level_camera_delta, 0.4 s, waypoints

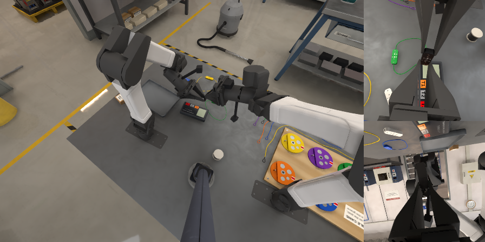R 113 495 385, -77 38 51, -54 4 -84, 15. L 95 525 397, 70 59 -39, -52 5 -85, 15. Camera 626, 0 88 47, 100 0 0

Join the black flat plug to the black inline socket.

R502499501501501500513 L501500500500500501490
